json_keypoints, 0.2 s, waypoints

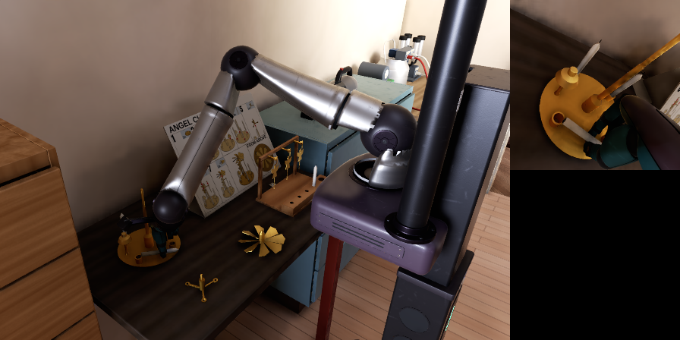R 510 277 23, 0 0 -100, 88 -48 0, 0, tips 15 34 125, 16 55 126, 7 44 67, -10 40 59, -21 40 54. Base. Camera -196 796 740, 53 -69 -49, -79 -62 2
{"arm": {"points": [510.2, 277.3, 142.9, 500.9, 282.3, 22.9, 518.8, 272.6, 22.8], "thumb": [15.1, 34.1, 124.6], "index": [16.1, 54.6, 126.1], "middle": [6.6, 44.2, 67.1], "ring": [-9.8, 40.0, 59.3], "little": [-21.2, 39.6, 53.7]}, "base": [0.0, 0.0, 0.000]}

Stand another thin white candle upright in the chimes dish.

{"arm": {"points": [510.2, 277.2, 142.9, 501.0, 282.2, 22.9, 518.6, 272.6, 22.9], "thumb": [16.2, 43.1, 122.3], "index": [17.5, 44.8, 122.9], "middle": [6.6, 44.2, 64.1], "ring": [-9.9, 40.9, 58.0], "little": [-21.2, 40.6, 51.6]}, "base": [-0.1, -0.1, 0.000]}
